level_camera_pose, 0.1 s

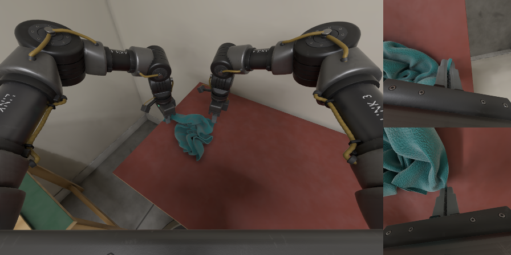R 105 523 456, -4 100 -8, 34 9 94, 3. L -113 525 455, 0 100 0, -53 0 85, 3. Base. Head 0 52. Camera 578, 0 79 62, 100 0 0
R526631364496600492534509594003 L472631364500600500447500585003 B500500500 E500500

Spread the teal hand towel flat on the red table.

R527625364497600492529508595003 L472625363500600500454500589000
